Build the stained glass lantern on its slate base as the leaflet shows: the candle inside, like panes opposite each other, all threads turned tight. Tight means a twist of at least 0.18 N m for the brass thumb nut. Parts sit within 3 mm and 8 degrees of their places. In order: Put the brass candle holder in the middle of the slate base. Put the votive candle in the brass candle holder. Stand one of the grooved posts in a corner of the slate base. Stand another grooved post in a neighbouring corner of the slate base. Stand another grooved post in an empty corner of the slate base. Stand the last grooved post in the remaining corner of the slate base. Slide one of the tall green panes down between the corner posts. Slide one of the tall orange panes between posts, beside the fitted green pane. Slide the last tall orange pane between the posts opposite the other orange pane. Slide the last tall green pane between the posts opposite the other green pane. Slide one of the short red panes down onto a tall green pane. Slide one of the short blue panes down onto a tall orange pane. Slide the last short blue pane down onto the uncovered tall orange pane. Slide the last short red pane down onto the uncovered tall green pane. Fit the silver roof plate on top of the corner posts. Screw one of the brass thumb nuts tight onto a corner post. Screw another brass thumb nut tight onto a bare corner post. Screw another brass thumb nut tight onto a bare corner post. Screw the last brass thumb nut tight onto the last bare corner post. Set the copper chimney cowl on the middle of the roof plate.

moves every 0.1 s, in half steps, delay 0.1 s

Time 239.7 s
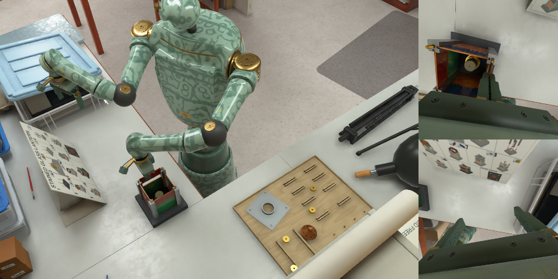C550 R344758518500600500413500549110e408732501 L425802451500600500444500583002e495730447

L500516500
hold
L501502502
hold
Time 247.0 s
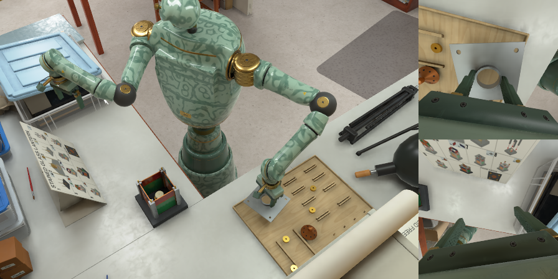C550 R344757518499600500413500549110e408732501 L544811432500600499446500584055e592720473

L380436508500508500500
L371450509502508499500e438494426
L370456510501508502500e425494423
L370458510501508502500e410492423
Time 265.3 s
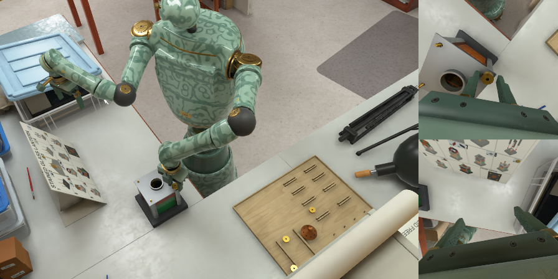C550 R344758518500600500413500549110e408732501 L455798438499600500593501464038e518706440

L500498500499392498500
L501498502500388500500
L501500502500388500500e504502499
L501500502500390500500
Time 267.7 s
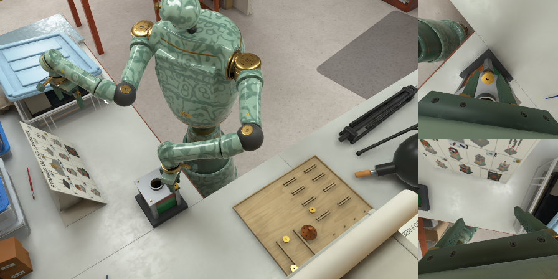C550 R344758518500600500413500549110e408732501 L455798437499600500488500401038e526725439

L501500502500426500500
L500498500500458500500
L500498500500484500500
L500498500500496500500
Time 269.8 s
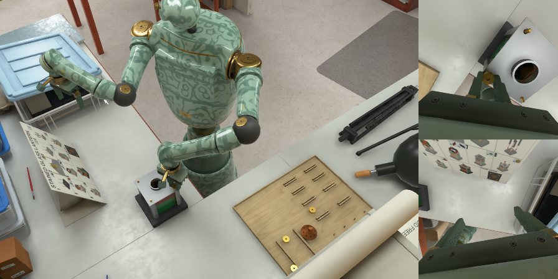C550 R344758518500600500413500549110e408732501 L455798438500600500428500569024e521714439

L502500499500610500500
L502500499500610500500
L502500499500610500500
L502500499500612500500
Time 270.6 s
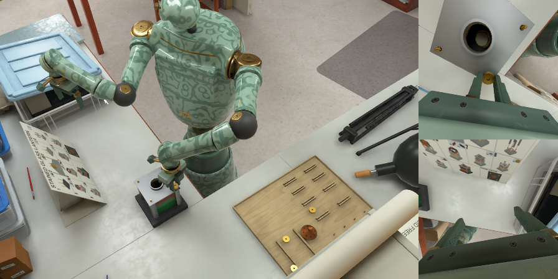C550 R344758518500600500413500549110e408732501 L455798438500600500575500567024e519709439

L502500499500610500500
L502500499500610500500
L502500499500612500500
L502500499500610500500
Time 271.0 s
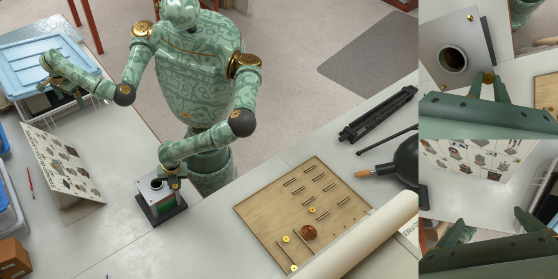C550 R344758518500600500413500549110e408732501 L455798438500600500599500490024e518707440

L502500499500604500500
L502500499500574500500
L502498499500542500500
L502498499500518500500
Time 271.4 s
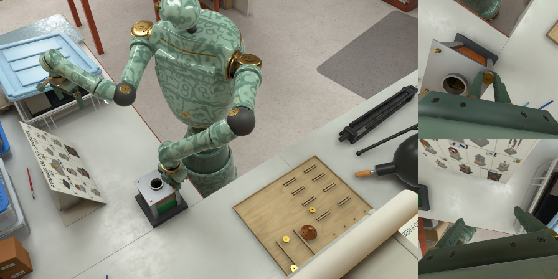C550 R344758518500600500413500549110e408732501 L455798438499600500573500432024e517706440

hold
hold
L502498499500466500514
L502498499500432500500
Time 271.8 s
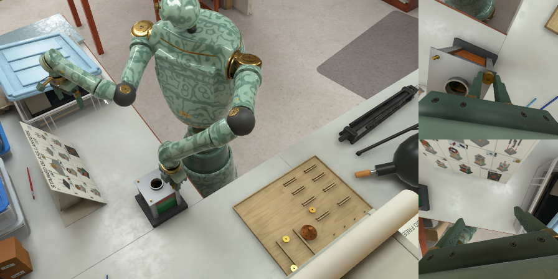C550 R344758518500600500413500549110e408732501 L455798438499600500572500430024e517706440

L500500500500408500500
L500500500500396500500e502506499
L501500502500390500500
L501498502500390500500
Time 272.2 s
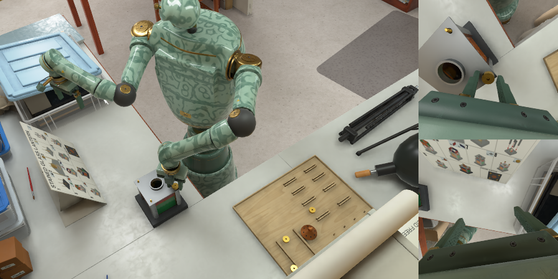C550 R344758518500600500413500549110e408732501 L455798437500600500600500493038e518707440

L501498502500388500500
L500500500500390500500
L500500500500390500500
L498498501500390500500
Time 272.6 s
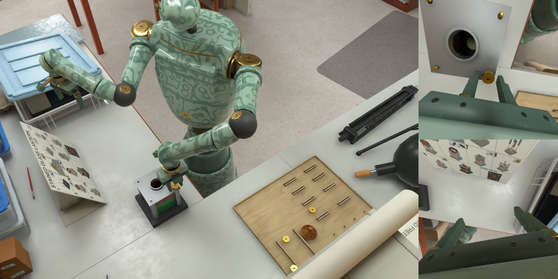C550 R344758518500600500413500549110e408732501 L455798437500600500573500568038e519710439

L501500502500388500500e504506499
L501500502498390501500
L501500502498390501500
L501500502500390500500
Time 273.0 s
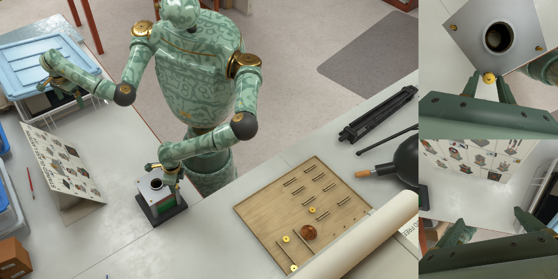C550 R344758518500600500413500549110e408732501 L455798438499600500498500600038e520712439

L500498500500390500500
L500498500500388500500
L501500502500390500500
L501500502500390500500
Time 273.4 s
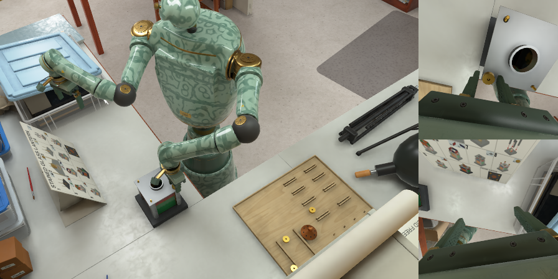C550 R344758518500600500413500549110e408732501 L455798438500600500425499566038e522715439

L500500500500390500500
L500500500500390500500
L500498500500390500500
L501498502500390500500e500510500
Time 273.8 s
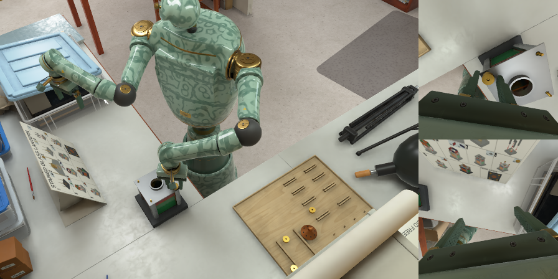C550 R344758518500600500413500549110e408732501 L455798437499600500400499490038e524719439

L501500502499388498500
L499500503500390500500
L501500502500390500500
L501500502500390500500
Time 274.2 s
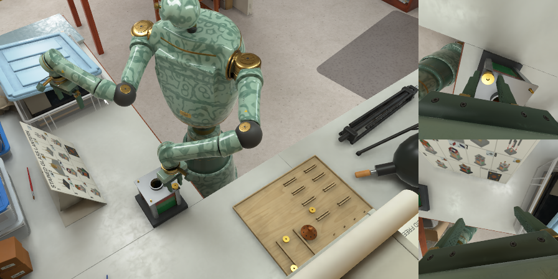C550 R344758518500600500413500549110e408732501 L455798438499600500440500420038e525722439

L500498500500390500500
L500498500500396500500
L500500500500424500500
L501500502500458500500
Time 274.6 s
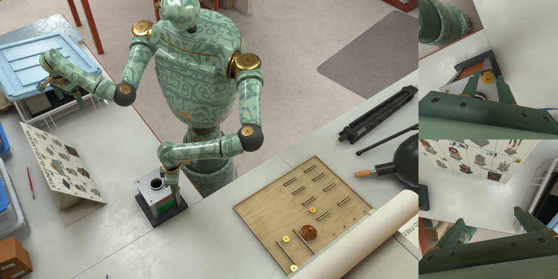C550 R344758518500600500413500549110e408732501 L455798437500600500514500401038e526727439

L501500502500484500500
hold
hold
L500498500500532500462
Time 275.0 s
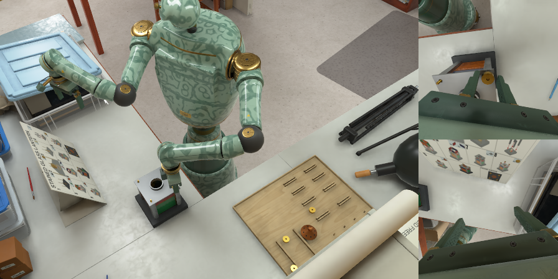C550 R344758518500600500413500549110e408732501 L455798437500600500525500403038e526727439

L500498500500566500500
L501498502500590500500
L500500500500604500500
L500500500500610500500e493472497
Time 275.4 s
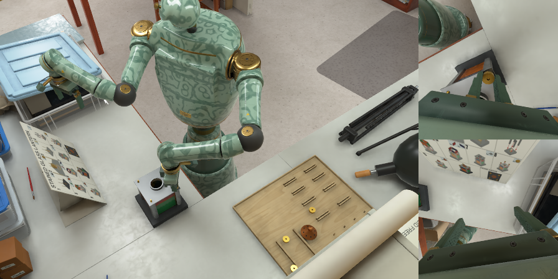C550 R344758518500600500413500549110e408732501 L455798438500600500474500403024e525724439

L500500500500610500500
L502500499500612500500
L502500499500610500500
L502500499500610500500
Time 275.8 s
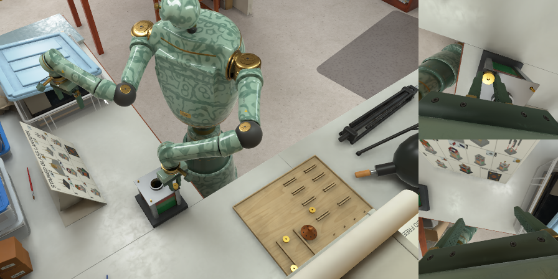C550 R344758518500600500413500549110e408732501 L455798438500600500411500454024e524719439

L502500499500610500500
L500500500500610500500
L500500500500610500500
L500500500500610500500
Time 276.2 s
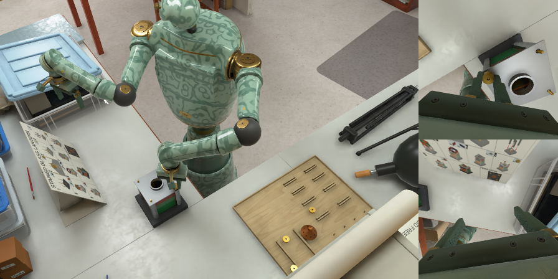C550 R344758518500600500413500549110e408732501 L455798438500600500406500534024e522716439

L500500500500612500500
L500500500500610500500
L500500500500610500500
L500500500500610500500
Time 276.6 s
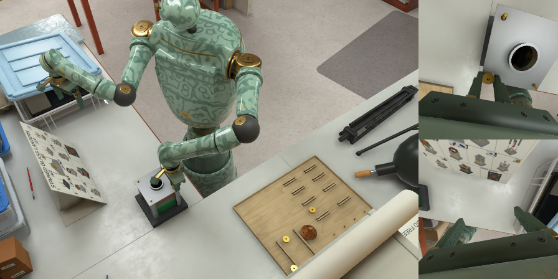C550 R344758518500600500413500549110e408732501 L455798438500600500461500592024e521713439

L500500500500610500500e489480502
L500500500500612500500
L500500500500612500500
L500500500500610500500
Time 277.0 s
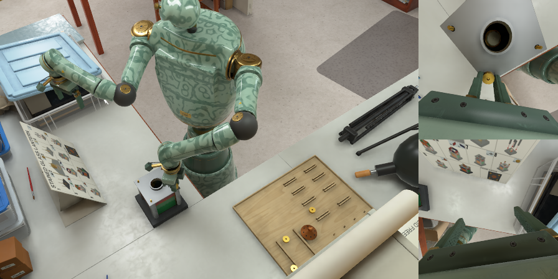C550 R344758518500600500413500549110e408732501 L455798438500600500542500591024e519709439

L500500500500610500500
L500500500500610500500
L500500500500610500500
L500500500500612500500
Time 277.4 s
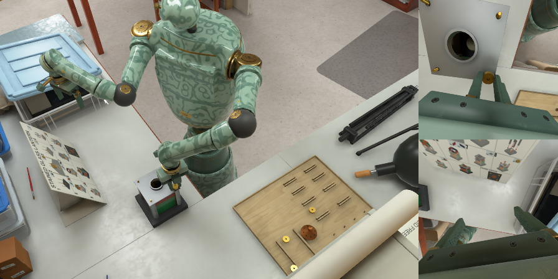C550 R344758518500600500413500549110e408732501 L455798438500600500595500531024e518707440

L500500500502612499500
L500500500502610499500
L500500500500604500500
L500500500500576500500
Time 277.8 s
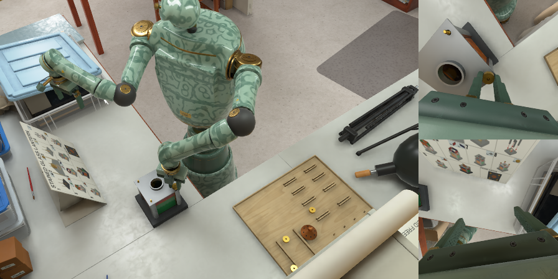C550 R344758518500600500413500549110e408732501 L455798438500600500587500451024e517706440

L500500500500542500500
L500500500500516500500
L502500499500504500500
hold
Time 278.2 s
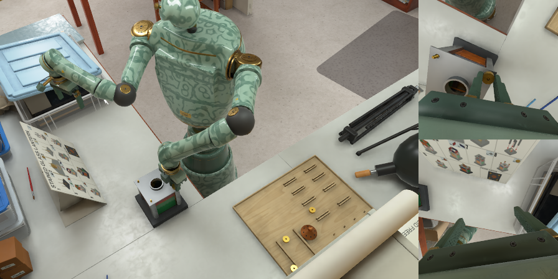C550 R344758518500600500413500549110e408732501 L455798438500600500570500429024e517705440

hold
L500500500500468500514
L500500500500434500500
L501498502500408500500
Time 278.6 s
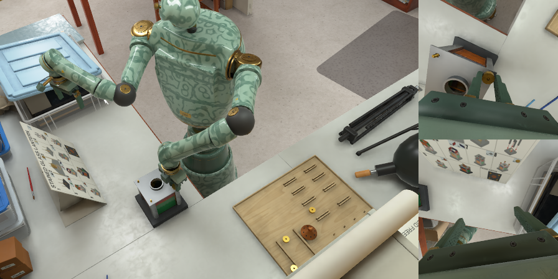C550 R344758518500600500413500549110e408732501 L455799438500600500580500441038e517706440

L501498502500396500500
L501498502500392500500
L500500500500390500500
L500500500500390500500e502506499
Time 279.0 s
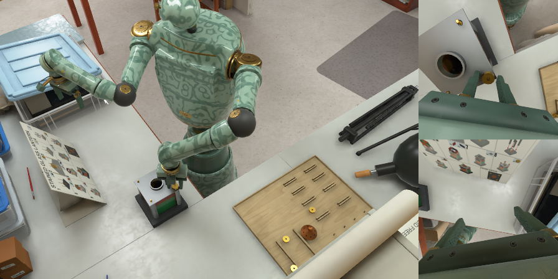C550 R344758518500600500413500549110e408732501 L455798438500600500599500514038e518708439

L501500502500390500500
L501498502500390500500
L501498502500388500500
L500498500498388501500
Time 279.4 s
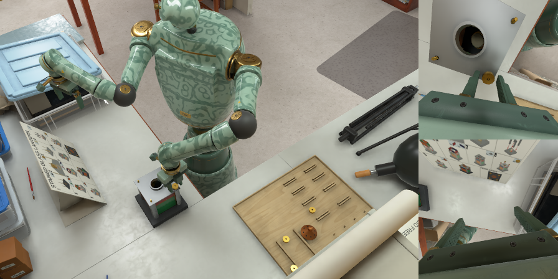C550 R344758518500600500413500549110e408732501 L455798438500600501557500582038e519710439

L500500500500390500500
L500500500500390500500
L501500502499390498500
L499500503500390500500
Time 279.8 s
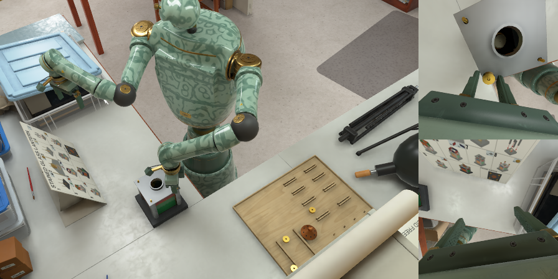C550 R344758518500600500413500549110e408732501 L455798437500600500478500597038e521713439

L500498500500390500500
L500498500500390500500e504508499
L501500502500390500500
L501500502500390500500
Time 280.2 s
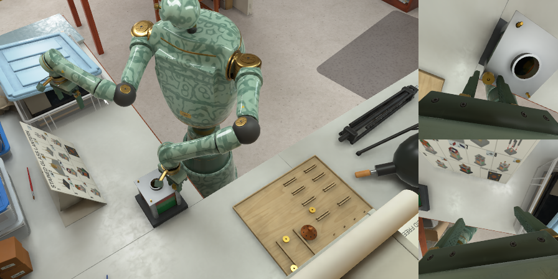C550 R344758518500600500413500549110e408732501 L455798437499600501413499550038e522715439

L501500502499394498500
L500500500499416498500
L500498500500444500500
L501500502500470500500
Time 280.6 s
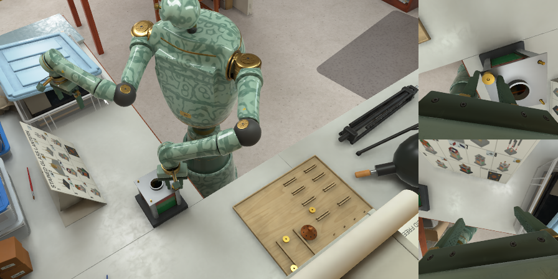C550 R344758518500600500413500549110e408732501 L455798437500600500401500483038e523718439

hold
hold
hold
L500498500500532500462
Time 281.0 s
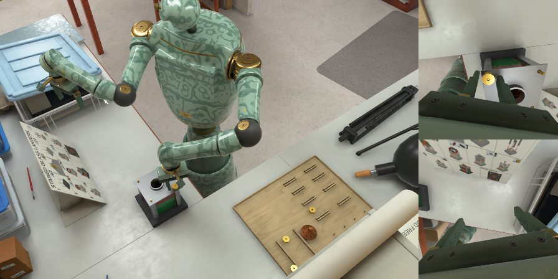C550 R344758518500600500413500549110e408732501 L455799438500600500403500475038e523719439

L500498500500566500500
L501498502500590500500
L501500502500604500500
L501500502500610500500
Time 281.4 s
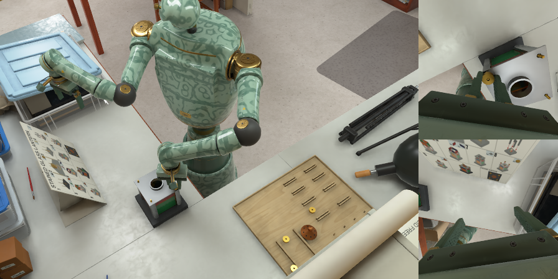C550 R344758518500600500413500549110e408732501 L455798437500600500403500526025e522716439

L501500502500612500500
L500498500500612500500
L500498500500610500500
L500498500500610500500
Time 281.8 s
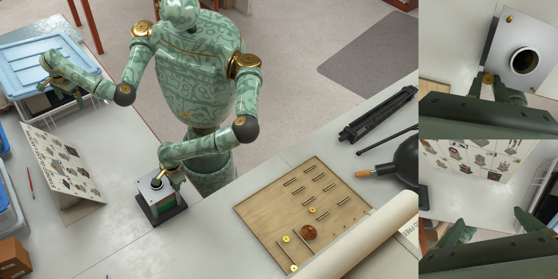C550 R344758518500600500413500549110e408732501 L455799438500600500454500589024e521713439

L501498502500606500500e494484502
L502498499500586500500
L502498499500564500500
L502498499500552500500
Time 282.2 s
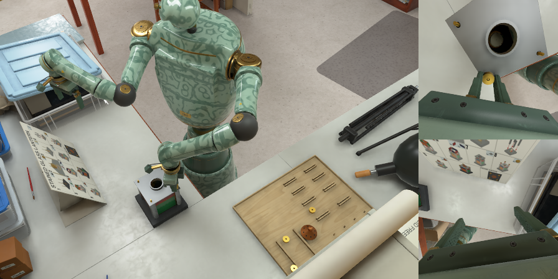C550 R344758518500600500413500549110e408732501 L455799438500600500522500597024e520710439

L502498499500550500500
L502498499500552500500
L502498499500552500500
L502498499500550500500
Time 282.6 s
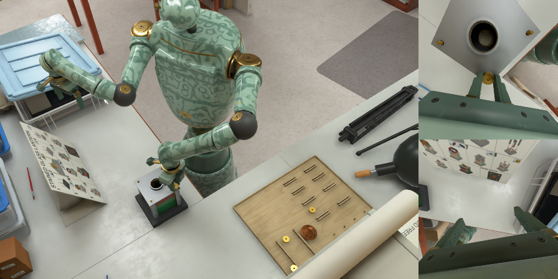C550 R344758518500600500413500549110e408732501 L455799438500600500558500582024e519709439

L502498499500550500500
L502498499500550500500
L502498499500550500500
L502498499500538500500
